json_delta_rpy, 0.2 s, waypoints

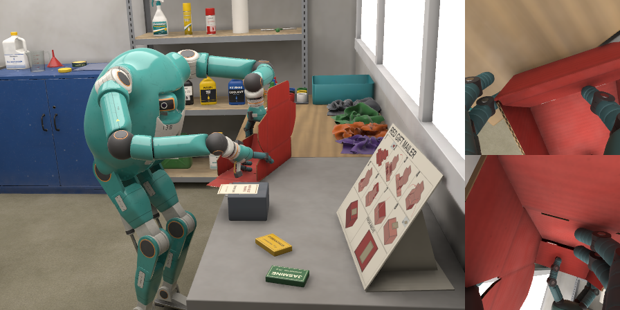R 573 -106 840, 22 83 -52, -94 4 -34, 74, tips 0 -46 145, 12 45 147, -12 45 147. L 486 87 857, 6 9 -99, 94 -34 3, 93, tips 0 55 145, 12 -63 147, -12 -47 146. Base. Camera 1409 -1762 1463, -47 83 -30, 88 48 -4

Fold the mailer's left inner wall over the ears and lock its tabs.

{"right": {"position": {"x": -1.1, "y": 0.3, "z": -20.1}, "rotation": {"roll": -1.1, "pitch": -0.9, "yaw": -0.1}, "grip": 0.66, "thumb": {"thumb_x": 0.0, "thumb_y": 0.6, "thumb_z": 0.4}, "index": {"index_x": 0.0, "index_y": 21.8, "index_z": -1.0}, "middle": {"middle_x": 0.0, "middle_y": 0.1, "middle_z": -0.1}}, "left": {"position": {"x": 5.9, "y": 9.0, "z": -3.9}, "rotation": {"roll": 1.1, "pitch": -3.2, "yaw": -11.5}, "grip": 0.65, "thumb": {"thumb_x": 0.0, "thumb_y": -7.0, "thumb_z": 0.0}, "index": {"index_x": 0.0, "index_y": -1.0, "index_z": 0.0}, "middle": {"middle_x": 0.0, "middle_y": 13.0, "middle_z": -14.0}}}
